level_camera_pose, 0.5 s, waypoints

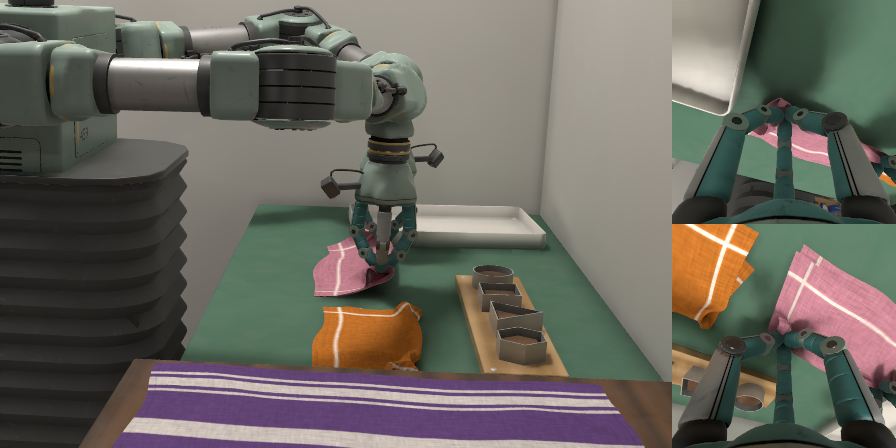R 78 385 1335, -2 100 0, 5 0 100, 2, tips 0 -9 144, 7 4 143, -8 5 143. L 91 385 1525, -1 100 -1, 83 1 -55, 4, tips 0 10 145, 8 -5 144, -9 -5 144. Base. Camera 433, 1 24 97, 100 -3 0
R519596584498600500505500600002t500500500i500500500m500500500 L523596631499600499583501445004t500500500i500500500m500500500 B500500500

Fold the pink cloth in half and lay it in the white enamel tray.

R527603583499600500505500600000t500508496i491495495m510494494 L531603631500600499584500445000t500490495i488507493m511505494
